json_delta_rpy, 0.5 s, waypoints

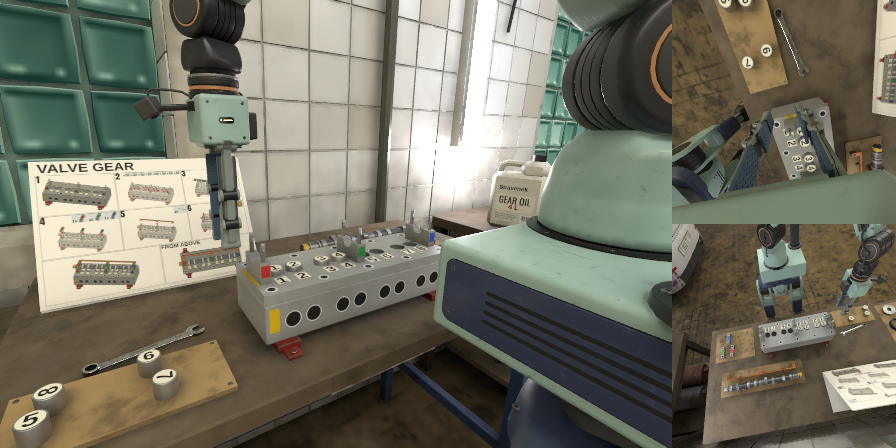R 400 272 1016, 0 -1 -100, 100 0 0, 40. Base. Camera -89 393 1159, 81 -52 -27, -53 -85 2

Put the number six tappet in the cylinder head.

{"arm": {"position": {"x": -12.0, "y": 106.5, "z": -81.2}, "rotation": {"roll": 0.4, "pitch": -0.1, "yaw": 0.1}}}
